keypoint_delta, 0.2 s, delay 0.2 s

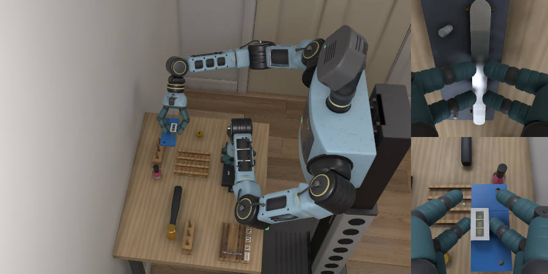R -111 1455 1030, -7 74 -67, -99 0 11, 36, tips 19 -26 131, 19 26 131, -19 17 130, -19 -16 130. L 121 1579 968, 0 100 0, 99 0 -11, 6, tips 19 11 109, 19 -11 109, -19 -11 109, -19 11 109. Base. Camera 1606, 0 82 57, 100 0 0

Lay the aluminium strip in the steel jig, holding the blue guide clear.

R500500500t500500500i500501500m500486494r500514494 L501514503493499501505499500t500497498i500505497m500504497r500496497 B500500500
